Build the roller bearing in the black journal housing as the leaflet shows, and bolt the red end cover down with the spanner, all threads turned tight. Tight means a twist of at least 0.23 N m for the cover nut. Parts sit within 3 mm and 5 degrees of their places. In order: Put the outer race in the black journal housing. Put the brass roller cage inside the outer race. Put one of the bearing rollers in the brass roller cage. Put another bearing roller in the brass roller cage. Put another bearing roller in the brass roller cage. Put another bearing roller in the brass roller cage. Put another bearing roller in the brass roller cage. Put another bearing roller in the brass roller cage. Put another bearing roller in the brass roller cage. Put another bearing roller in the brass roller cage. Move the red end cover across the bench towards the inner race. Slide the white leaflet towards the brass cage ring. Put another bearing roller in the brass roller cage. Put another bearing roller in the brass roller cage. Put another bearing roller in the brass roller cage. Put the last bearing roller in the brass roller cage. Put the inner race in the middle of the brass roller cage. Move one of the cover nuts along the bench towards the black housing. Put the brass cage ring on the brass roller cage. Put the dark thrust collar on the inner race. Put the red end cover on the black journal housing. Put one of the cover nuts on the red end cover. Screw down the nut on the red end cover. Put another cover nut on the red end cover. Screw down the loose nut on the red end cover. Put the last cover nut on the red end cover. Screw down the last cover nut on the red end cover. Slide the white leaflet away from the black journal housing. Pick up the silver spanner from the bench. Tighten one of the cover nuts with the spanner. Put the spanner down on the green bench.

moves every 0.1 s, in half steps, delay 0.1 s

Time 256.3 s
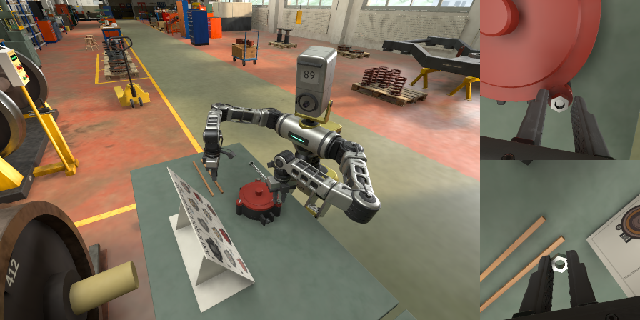C535 R475663446500600500510500400017e474614516 L542672420500600500590500543026e594627372

R562498450500426500500e515490450 L500500500500382500500e501490502
R554498457498434501500e514498452 L500500500500382500500
R544500466498448501500 L500500500500382500500
R528500479500468500500 L500500500500382500500
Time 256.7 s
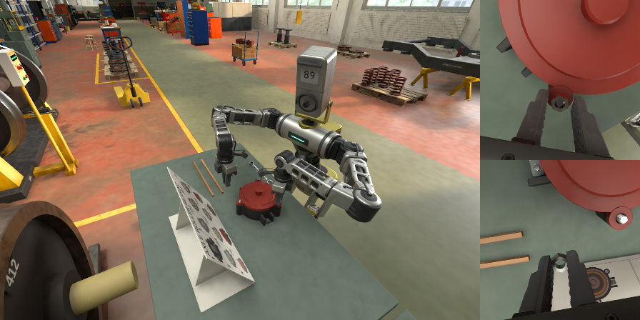C535 R488663436500600500559500419017e477613506 L542672420500600500523500597026e595626372

R512500489500486500500 L500500500498382501500
R503500496499496498500 L500500500498382501500
L498500501500382500500e500490500
R498500501500500500500 L500500500501382502500
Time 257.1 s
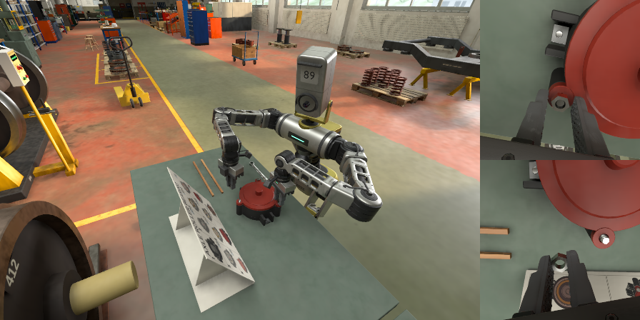C535 R490663434501600500567499426017e477613505 L542672420500600499438500578026e595624372

L500500500500382500500
L500500500500382500500
L500500500500400500500
L500500500500482500500
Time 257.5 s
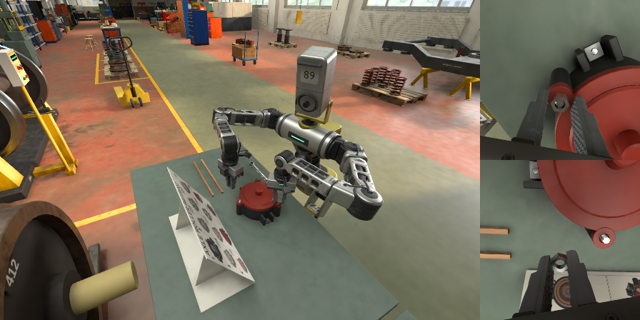C535 R490663434500600500567500426017e477613505 L542672420500600499400500502026e595623372

L500500500500570500487e502498499
L500500500500610500500
L500500500500618500500
L500500500500618500500
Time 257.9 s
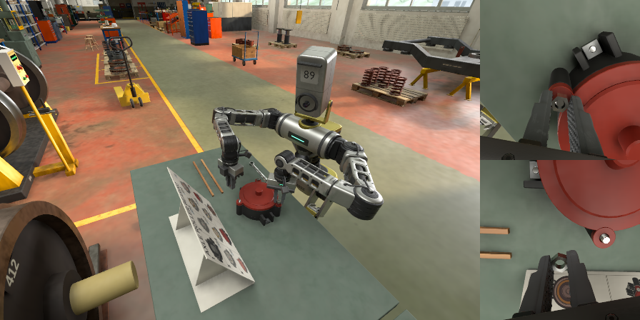C535 R490663434500600500567500426017e477613505 L542672420500600500413500549018e595624372

L500500500500618500494
L500500500499618498500
L500500500499618498500e496498502
L500500500500618500500
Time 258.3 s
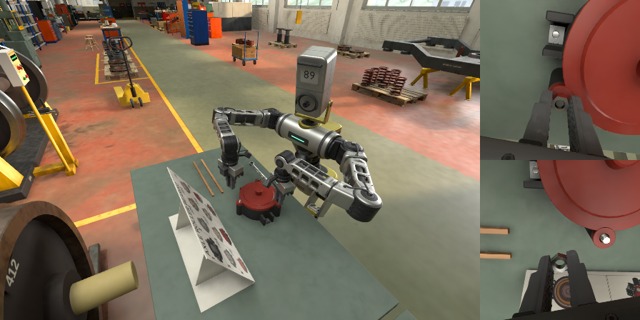C535 R490663434500600500567500426017e477613505 L542672420500600500484500599018e595625372

L500500500500618500500
L500500500500618500500
L500500500500618500500
L500500500499618498500
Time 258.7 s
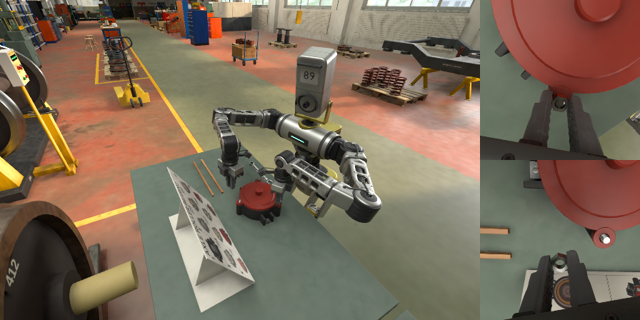C535 R490663434500600500567500426017e477613505 L542673420500600500567500574018e595627372

L500500500499618498500e497502499
L500500500500618500500
L501500502500618500500
L501500502499618498500
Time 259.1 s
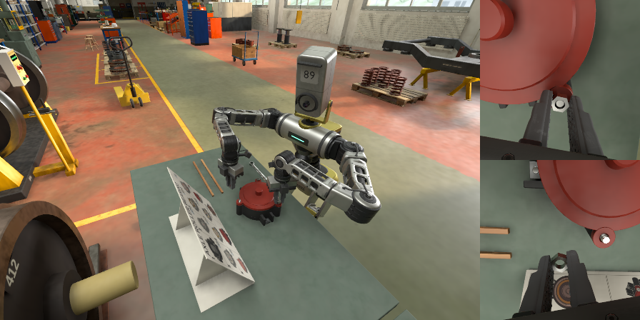C535 R490663434500600500567500426017e477613505 L542673420500600500600500493018e594628372

L501500502499618498500
L501500502499618498500e499496498
L500500500499618498500
L500500500499618498500
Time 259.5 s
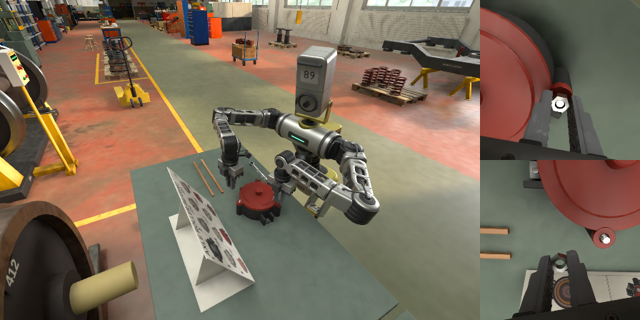C535 R490663434500600500567500426017e477613505 L542673420499600499557500418018e594628372

L500500500499618498500
L500500500499618498500
L500500500499608498500
L500500500499568498500
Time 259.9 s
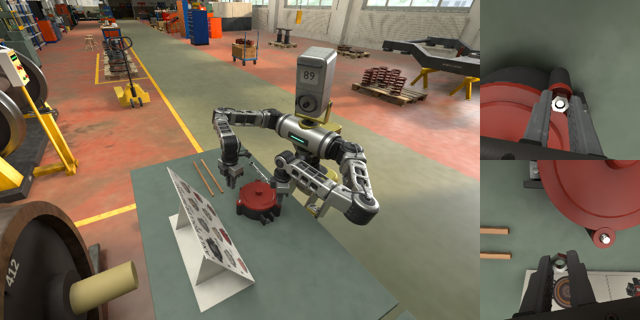C535 R490663434500600500567500426017e477613505 L542673420500600500472500404018e594630372

hold
hold
hold
L500500500500460500510
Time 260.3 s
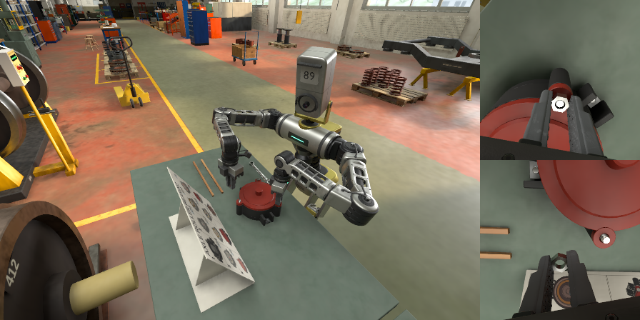C535 R490663434500600500567500426017e477613505 L542673420500600500454500411018e594630372

L500500500500416500508e502490499
L500500500500394500500
L500500500498386501500
L502500499500384500500
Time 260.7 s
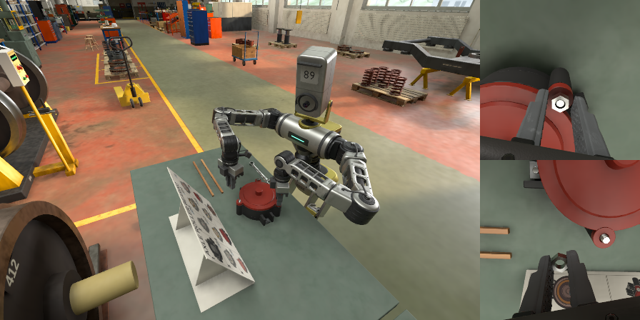C535 R490663434500600500567500426017e477613505 L542673420500600500515500401026e594629372

L500498500500382500500
L500500500500382500500
L500500500500382500500
L500500500501382502500e504490498
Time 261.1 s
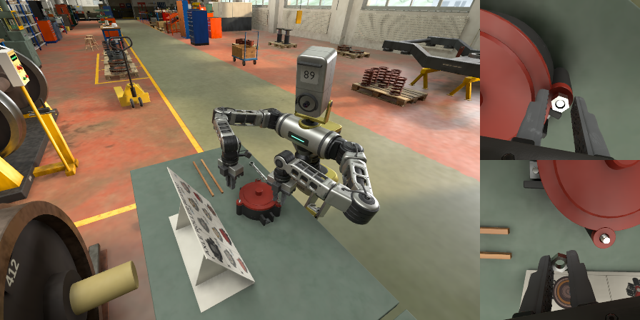C535 R490663434500600500567500426017e477613505 L542673420501600500586499449026e594628372

L500500500501382502500
L501500502500382500500
L500500500500382500500
L500500500500382500500
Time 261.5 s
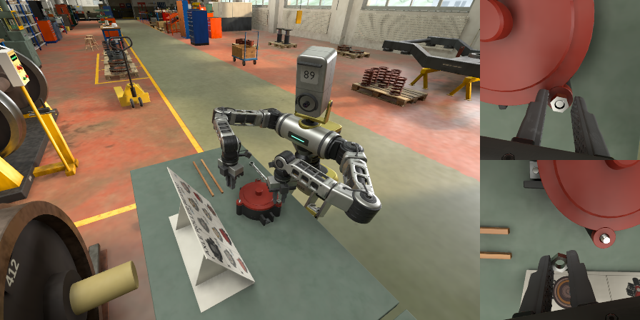C535 R490663434500600500567500426017e477613505 L542673420500600500593500536026e594627372

L500500500500382500500
L500500500500382500500e504492498
L500500500500382500500
L500500500498382501500
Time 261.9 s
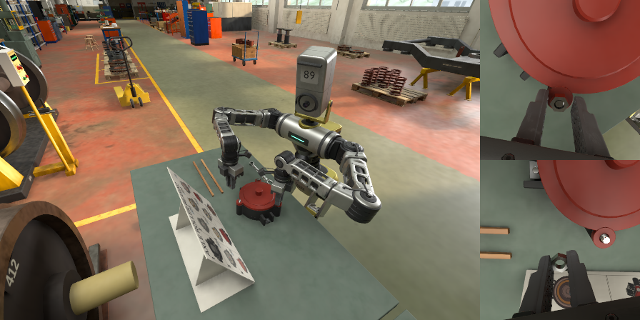C535 R490663434500600500567500426017e477612505 L542673420500600500529500596026e595626372

L500500500500382500500
L500500500500382500500e504492498
L500500500500384500500
L500500500500392500500
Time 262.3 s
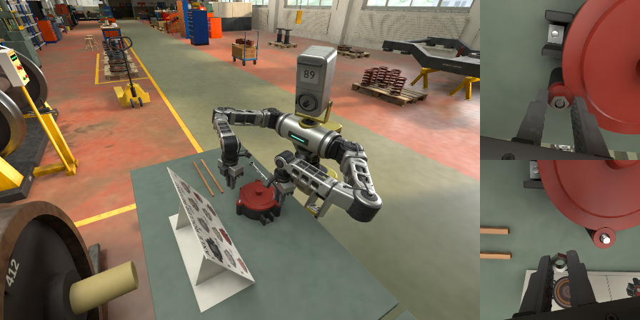C535 R490663434500600500567500426017e477613505 L542673420500600500444500583026e595625372

L500500500500412500500
L500500500500484500500
L500500500500560500487
L500500500500600500500e502498499
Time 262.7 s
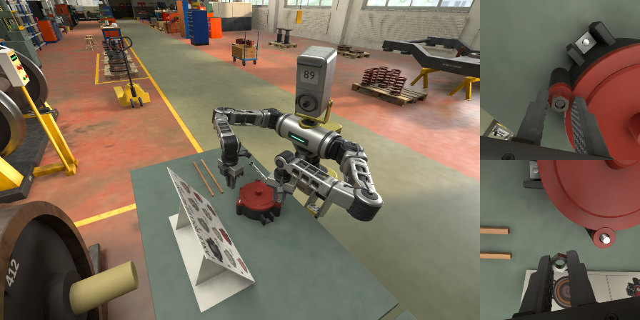C535 R490663434500600500567500426017e477613505 L542673420500600500419500559026e595625372

L500500500500614500500
L500500500500618500500
L500500500500618500500
L500498500500618500495
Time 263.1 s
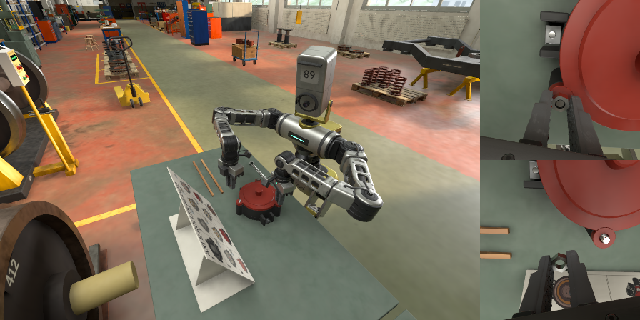C535 R490663434500600500567500426017e477613505 L542673420500600500492500600018e595626372

L500498500500618500500
L500498500500618500500
L498498501500618500500e500498500
L501498502500618500500
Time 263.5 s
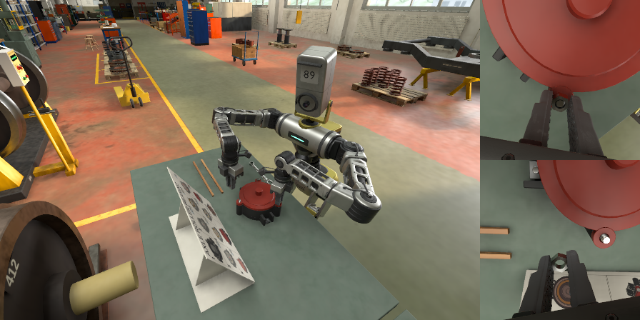C535 R490663434500600500567500426017e477613505 L542673420500600500573500569018e595627372

L501498502500618500500
L501498502500618500500
L501498502500618500500
L501498502499618498500
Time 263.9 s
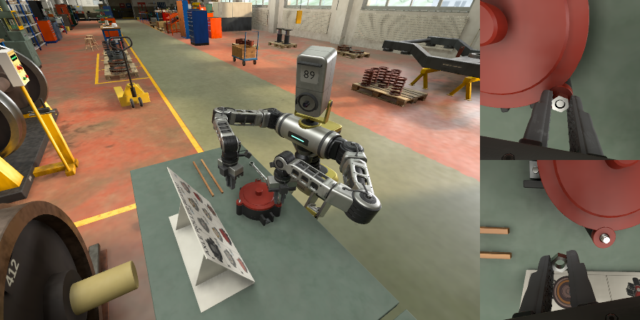C535 R490663434500600500567500426017e477613505 L542673420500600500599500486018e594628372

L501498502499618498500
L501498502500618500500e500498500
L501498502500620500500
L501498502499620498500
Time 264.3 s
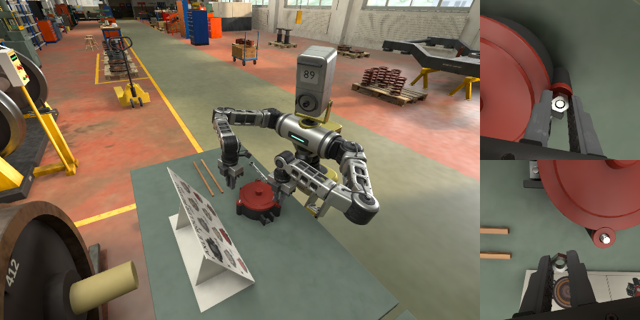C535 R490663434500600500567500426017e477613505 L542673420500600500551500414018e594629372

L501498502499616498500
L501498502499608498500
L503498501500586500500
L502498499500510500500
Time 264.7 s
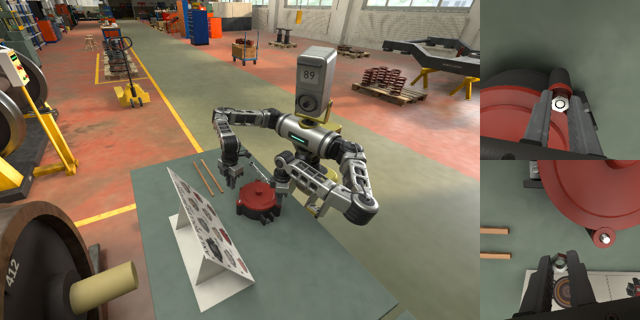C535 R490663434500600500567500426017e477613505 L542673420500600499469499405018e594630372

L502498499500432500510e502490499
L502498499500392500508
L501498502500382500500
L500500500500382500500
